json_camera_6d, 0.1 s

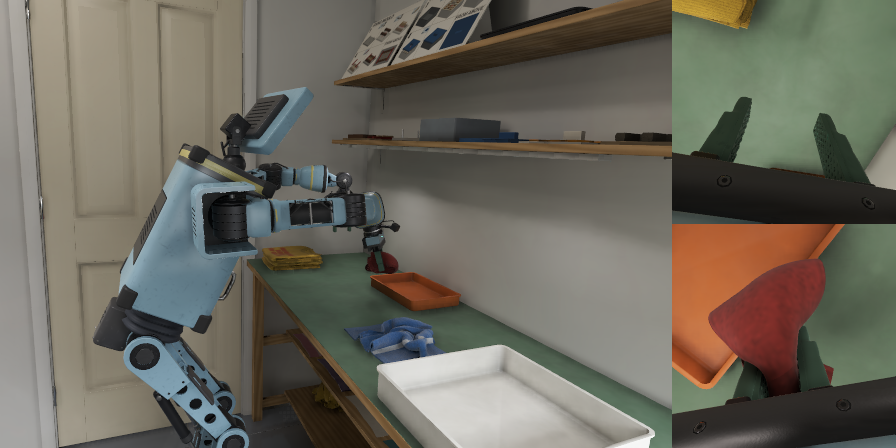R 163 151 1640, 24 96 12, -24 18 -95, 20. L 26 21 1985, -2 99 16, 92 -4 39, 58. Base. Camera 1341, 4 -98 -17
{"right": {"position": [0.163, 0.151, 1.640], "rotation": [0.941, -0.199, -0.274, -0.240, 0.179, -0.954], "gripper": 0.020}, "left": {"position": [0.026, 0.021, 1.985], "rotation": [-0.396, -0.156, 0.905, 0.918, -0.042, 0.394], "gripper": 0.058}, "base": [0.000, 0.000, 0.000]}

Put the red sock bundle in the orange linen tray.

{"right": {"position": [0.179, 0.152, 1.632], "rotation": [0.962, -0.234, -0.141, -0.098, 0.184, -0.978], "gripper": 0.019}, "left": {"position": [0.026, 0.021, 1.985], "rotation": [-0.396, -0.156, 0.905, 0.918, -0.042, 0.395], "gripper": 0.058}, "base": [0.000, 0.000, 0.000]}
